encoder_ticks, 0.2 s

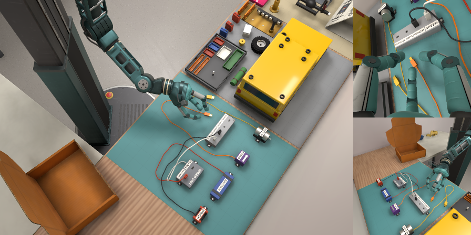R joints 44 -14 79 121 -39 35, 417 -194 870, 70 -33 -64, -69 -7 -72, 30, tips 0 -24 153, 20 12 153, -20 12 153. Torso joints 811. Base. Camera 318 -731 2056, 0 39 -92, 100 -1 0
2551,1892,2952,3425,1607,2450,30,0,-24,153,20,12,153,-20,12,153,811,0,0,2048

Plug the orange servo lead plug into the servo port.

2520,1915,2897,3571,1657,2466,30,0,-23,153,20,11,153,-21,12,153,811,0,0,2048
